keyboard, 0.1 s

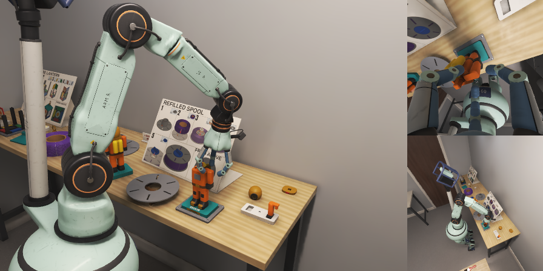R 32 526 965, -16 98 9, -4 8 -100, 46, tips 0 -32 146, 27 15 147, -27 16 146. Base. Camera 1550, 0 39 92, 100 -1 0

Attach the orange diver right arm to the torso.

> d12 r5 s2 i1 q3 l4
